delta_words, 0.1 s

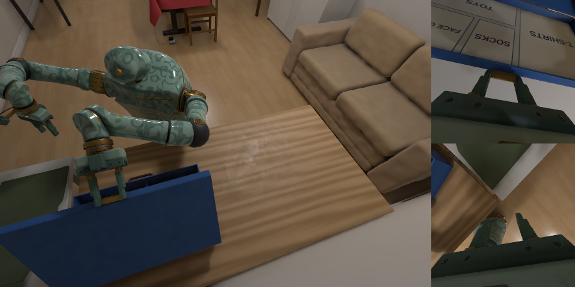R -687 694 497, -3 99 -10, -97 0 26, 54. L -254 511 156, 28 45 -85, 95 0 31, 50. Base. Camera 1677, 3 84 54, 100 -4 0

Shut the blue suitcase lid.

R away 1 L left 3 up 1 away 6 tipaway 0 close 4 B500500500
